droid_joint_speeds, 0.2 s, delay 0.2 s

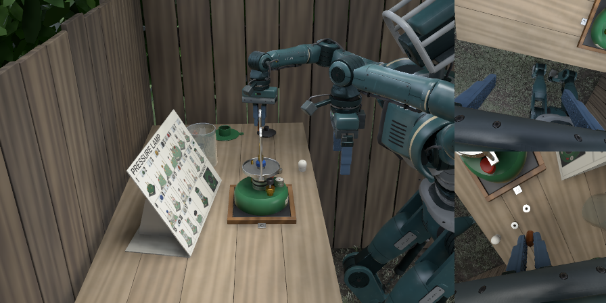R joints 103 48 -95 90 -79 92 -35, 505 -245 196, 1 7 -100, 97 -23 0, 12. L joints -8 126 37 119 -46 93 -135, 314 273 331, 0 0 -100, 0 -100 0, 110. Torso joints 349. Base. Camera 499 1323 881, 7 -89 -45, -100 -6 -4

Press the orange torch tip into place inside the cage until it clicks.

[0.10, -0.74, 0.08, -0.68, 0.05, 0.22, -0.39, 1.00, 0.00, 0.00, 0.00, 0.00, 0.00, 0.00, 0.00, 0.00, 0.000, 0.000, 0.000, 0.00]
